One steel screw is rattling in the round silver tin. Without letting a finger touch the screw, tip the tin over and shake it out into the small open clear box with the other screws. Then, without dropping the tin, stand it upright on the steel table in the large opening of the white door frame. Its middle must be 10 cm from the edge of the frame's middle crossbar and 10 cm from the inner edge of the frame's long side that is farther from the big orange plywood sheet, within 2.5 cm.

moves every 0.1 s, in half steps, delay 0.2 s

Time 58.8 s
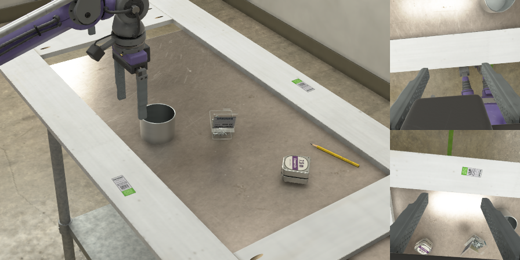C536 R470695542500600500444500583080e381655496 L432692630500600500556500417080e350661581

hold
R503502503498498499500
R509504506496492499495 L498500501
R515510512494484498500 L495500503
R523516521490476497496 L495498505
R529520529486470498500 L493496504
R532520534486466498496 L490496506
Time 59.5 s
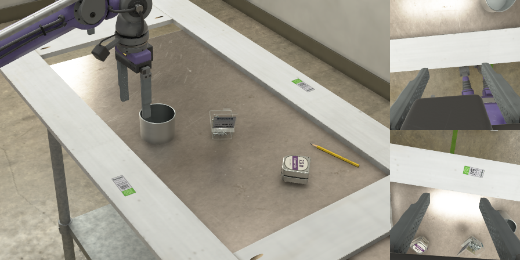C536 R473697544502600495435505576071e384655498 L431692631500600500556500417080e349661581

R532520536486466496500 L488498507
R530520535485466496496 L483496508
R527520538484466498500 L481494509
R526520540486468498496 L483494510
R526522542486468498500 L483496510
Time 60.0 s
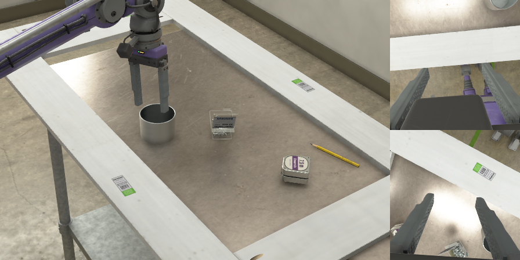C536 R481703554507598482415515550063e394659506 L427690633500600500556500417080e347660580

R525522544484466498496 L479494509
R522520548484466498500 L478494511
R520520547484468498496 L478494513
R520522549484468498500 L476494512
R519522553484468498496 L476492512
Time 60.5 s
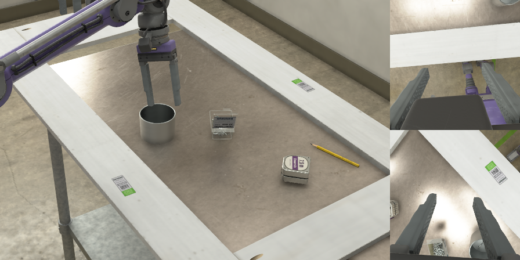C536 R488709566516595472404522519051e402665516 L422689636500600500556500417080e344659579

R514522554484468498500 L476492512
R512522553482468497496 L475494514
R510522555482468497500 L476494512
R509524558482468497496 L476494512
R506526560482468497500 L476492512
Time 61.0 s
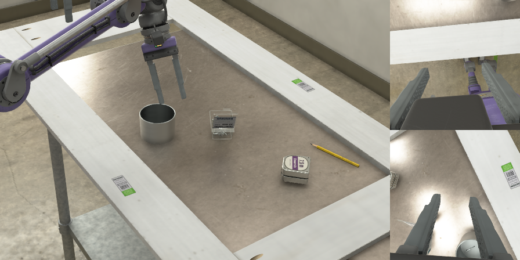C536 R492715580527589463404524486043e406672527 L415687639500600500556500417080e342658579

R505528559482468497497 L478492513
R500528560480468497500 L478494513
R498528562480468497500 L478494511
R495530563480470497500 L478494511
R493532562480470497500 L480494511
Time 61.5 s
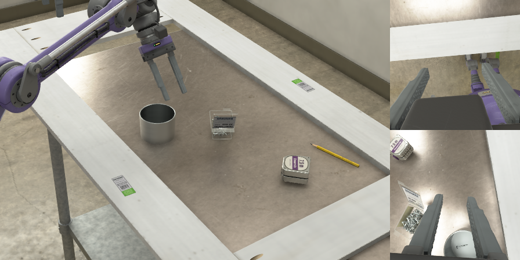C536 R493722597542581458414520454036e407680539 L409685642500600500556500417080e340657578

R491534564480470499500 L483496510
R486536565478470498500 L483496508
R483538564478470496500 L483496508
R481538563479472494500 L486496506
R480538559481474495500 L488496505
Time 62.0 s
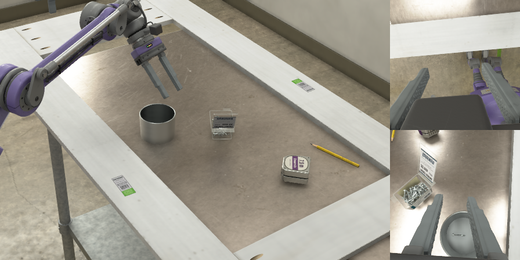C536 R490731614556571456431510429036e406691550 L404684645500600500556500417080e338657578

R479536552480476497500 L493498504
R483528539484482498500 L495498503
R489520526490488497500 L495498503
R494512513496494499500
R496504505
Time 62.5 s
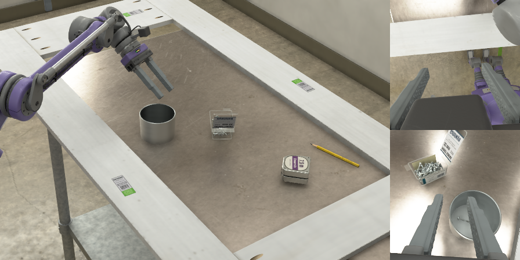C536 R485740627566562458446500416036e402699557 L402683646500600500556500417080e338657578

hold
hold
R502500499
R505510497
R508524494
R513538491
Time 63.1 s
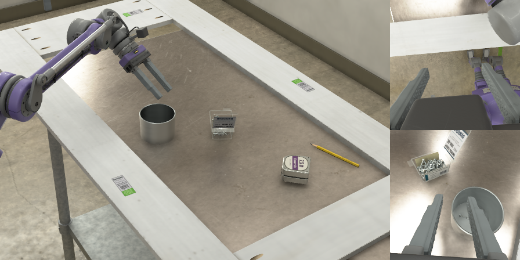C536 R485740627566562458447500416036e402700558 L402683646500600500556500417080e338657578

R515546490
R515548492
R514544494500500500464
R510532494
R505520495
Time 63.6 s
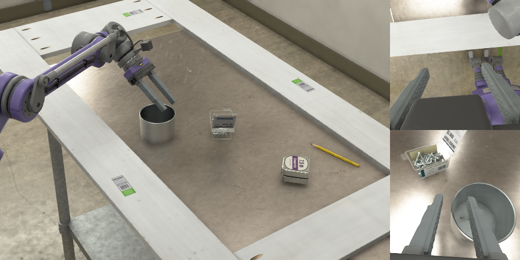C536 R488751625566562458447500415036e404700557 L402683646500600500556500417080e338657578

R502510499
hold
hold
hold
hold
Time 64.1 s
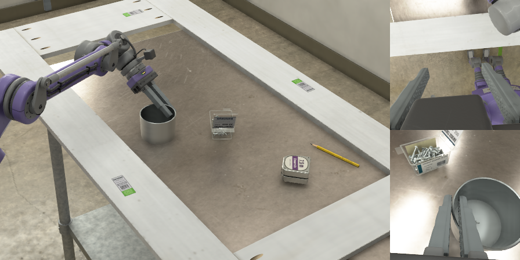C536 R489755624566562458446500416009e405701557 L402683646500600500556500417080e338657578

hold
R500488500
R502472501504498499500
R505448504512498495500
R513430506521500491500
R523426508528500487500
R533434509533498486500
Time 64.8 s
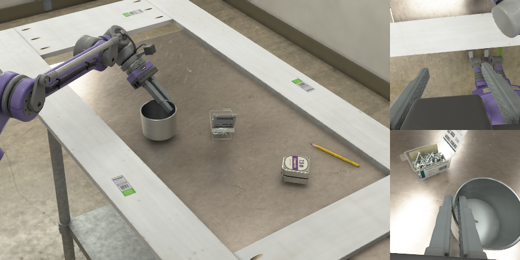C536 R490747625568563462447506415009e404695554 L402683646500600500556500417080e338657578

R543442510533498486500
R551450512533498486500
R556458515533498486500
R560466516533498486500
R562474517533498486500
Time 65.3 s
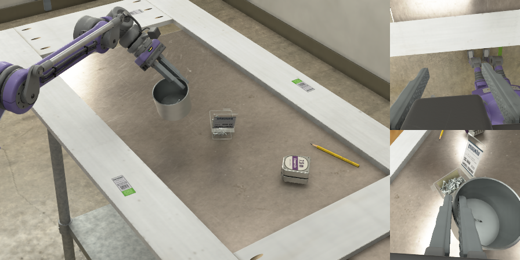C536 R501731627576562482450537422008e405687547 L402683646500600500556500417080e338657578

R562482517533498484500
R560486516531498484500
R557488518531496486500
R557488520533496486500
R557492520533496486500
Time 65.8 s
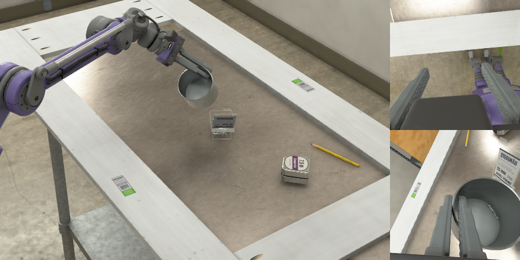C536 R518725632584554501459565437008e409687544 L402683646500600500556500417080e338657578

R554494517533498486500
R549496518533498486500
R542498514533496486500
R532500511533496486500
R520500503530496488500
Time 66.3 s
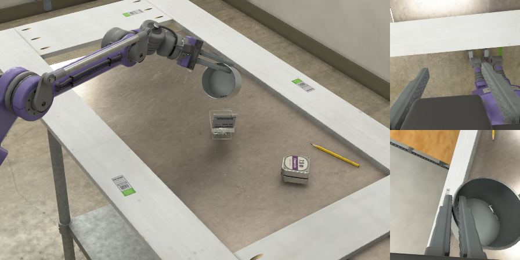C536 R532724637590540517470586459008e414689543 L402683646500600500556500417080e338657578

R510502501525498490500
R504502499517498492500
R504502499509500496500
R502502499504500499500
R500500500
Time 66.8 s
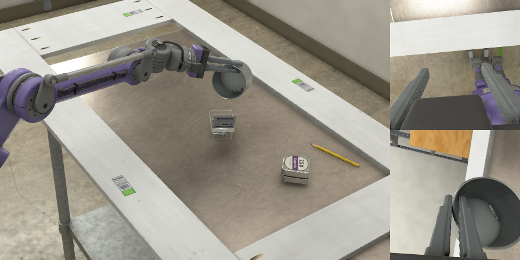C536 R536724638593526527480596479008e414688541 L402683646500600500556500417080e338657578

hold
hold
R499502498505500497500
R496504491512500495500
R496510484522498494500
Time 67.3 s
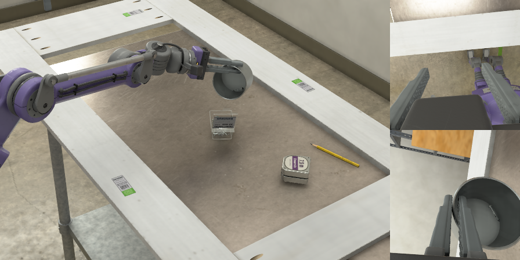C536 R536724637593524528480596482008e414687541 L402683646500600500556500417080e338657578

R493514481529498493500
R491516479531498492500
R489512478533498492500
R489508478531498492500
R491504479529498491500
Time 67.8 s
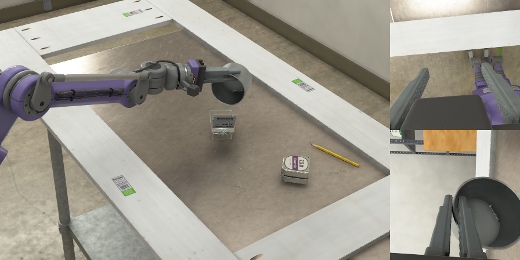C536 R534727632594510534487599507008e414684537 L402683646500600500556500417080e338657578

R495502480525500492500
R496500484521500493500
R495500488516500494500
R495500488514500495500
R495500488514500495500
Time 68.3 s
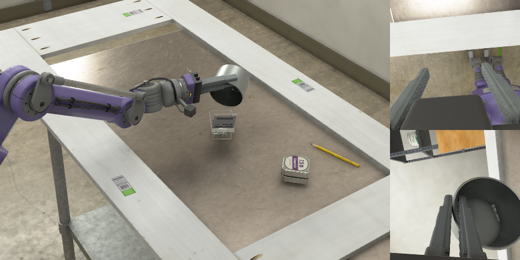C536 R532728628593495535494596528008e415684537 L402683646500600500556500417080e338657578

R495500488516500494500
R497502489516500494500
R497502489516500494500
R495504486516500494500
R495504486516500494500
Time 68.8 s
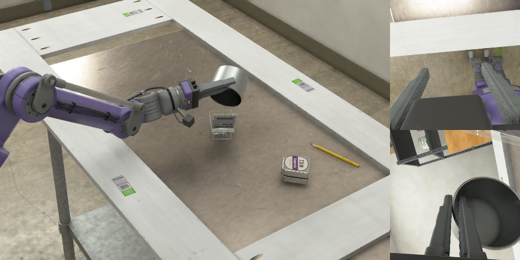C536 R531728625593486534499591541008e416685537 L402683646500600500556500417080e338657578

R497504487514500495500
R498502491511500497500
R501496502507500498500
R505490512
R501496504
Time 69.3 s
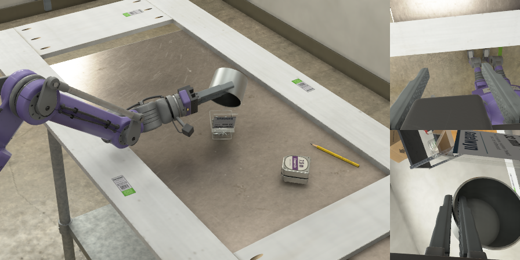C536 R531729622592478532502586551008e417688538 L402683646500600500556500417080e338657578

R496506493
R499502498
R504494507
R501498502
R496506491
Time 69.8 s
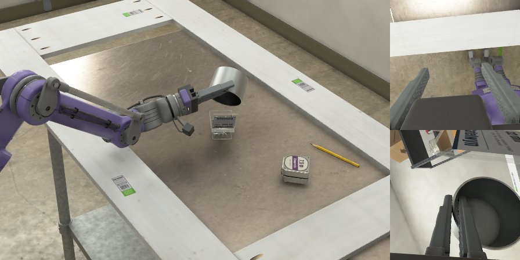C536 R531728623592478532502586551008e417688539 L402683646500600500556500417080e338657578

R495506488
hold
hold
hold
R502494501496502501500
R502486501491504504500
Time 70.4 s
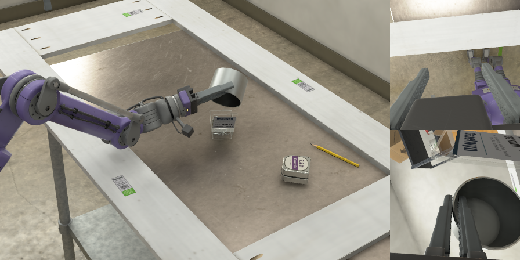C536 R530729622592478532502586551008e417687538 L402683646500600500556500417080e338657578

R501474498481506509500
R502464494474508512500
R504454486470508512500
R504448478467506514500
R505448468467506516500
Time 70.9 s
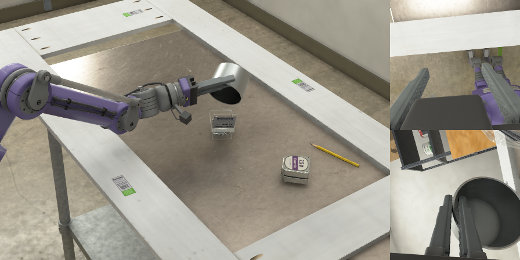C536 R531721620595492530497594534008e412679533 L402683646500600500556500417080e338657578

R504452462467506516500
R506458454467506516500
R508464446467506516500
R509472442467506516500
R509480442467504516500
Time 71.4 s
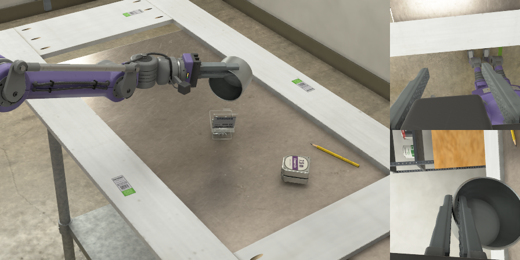C536 R532709609596516523483598504008e405669523 L402683646500600500556500417080e338657578

R509486442467504516500
R510490441467502516500
R510496441466502518500
R510502441466502518500
R511510439466502518500
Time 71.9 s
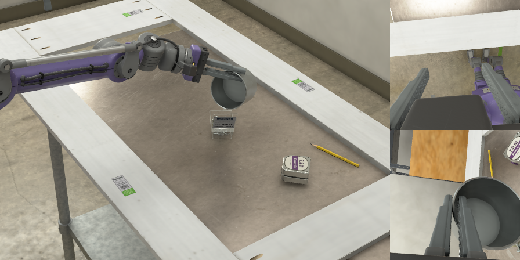C536 R535706593592536513468591475008e402665516 L402683646500600500556500417080e338657578

R511516439466500518500
R511524439468500518500
R511530439468500518500
R511536439466498518500
R509542436466496518500
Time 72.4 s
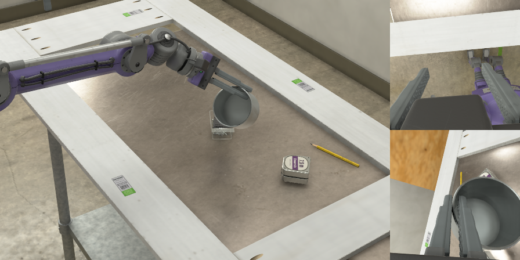C536 R538711577585553498453573450008e403665514 L402683646500600500556500417080e338657578

R509550436466496518500
R509558436466496518500
R509568436466496518500
R509576438467496516500
R508578442467496516500
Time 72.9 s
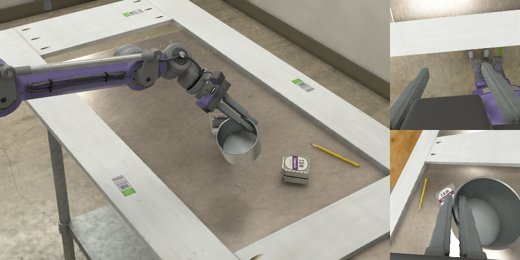C536 R540726559575563483446545429008e407666514 L402683646500600500556500417080e338657578

R506576448467494516500
R505574458467494516500
R504570464467494516500
R503560474472494513500
R501550482476494510500
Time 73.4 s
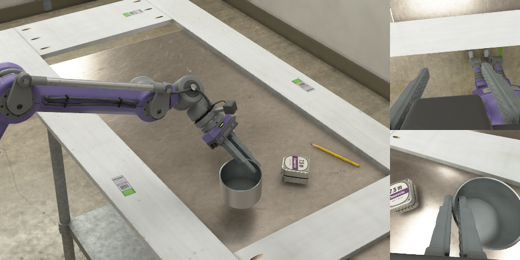C536 R542746546567566466446512417008e415672517 L402683646500600500556500417080e338657578

R499534487486496506500
R500522494493498504500
R501512498
R500508500
hold
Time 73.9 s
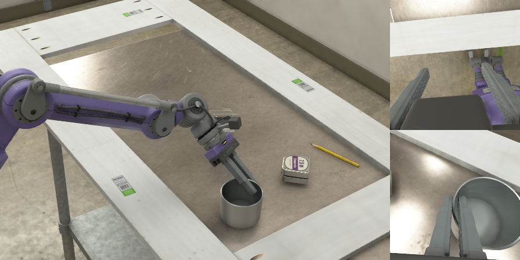C536 R542755543565565460449499414008e419676519 L402683646500600500556500417080e338657578

hold
hold
R500500500500500500516
hold
hold
hold
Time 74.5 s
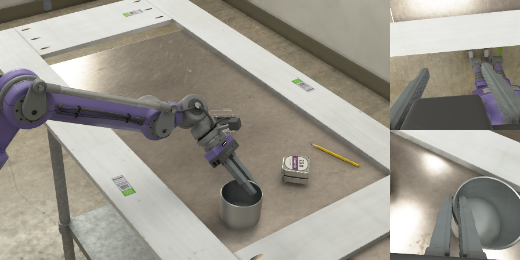C536 R542755543565565460449498414019e419676519 L402683646500600500556500417080e338657578

R498494499502500501522
R495484503
R490466508500500500524
R480444511
R473430515500500500519
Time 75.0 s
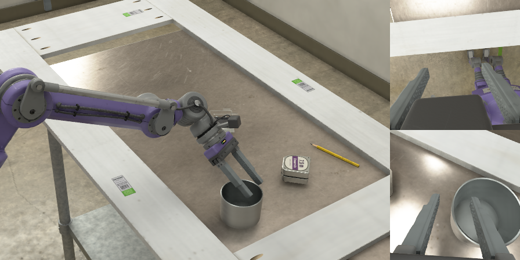C536 R541751544565565460449499414060e417674519 L402683646500600500556500417080e338657578

R470426519
R470430519500500500504
R472436517
R478452513
R485468508
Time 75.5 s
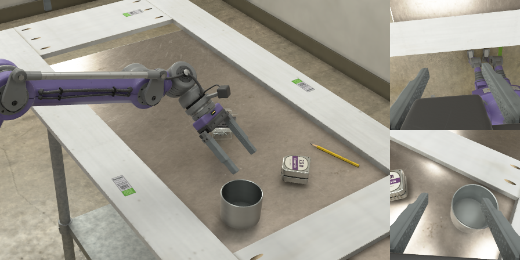C536 R533733548565565461449499414080e409668516 L402683646500600500556500417080e338657578

R493484504
R498494501
hold
hold
hold
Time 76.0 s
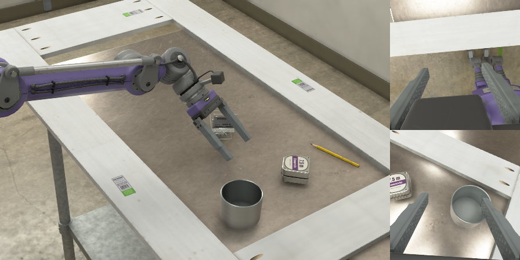C536 R531728550565565460449499414080e407667515 L402683646500600500556500417080e338657578

hold
hold
hold
hold
hold
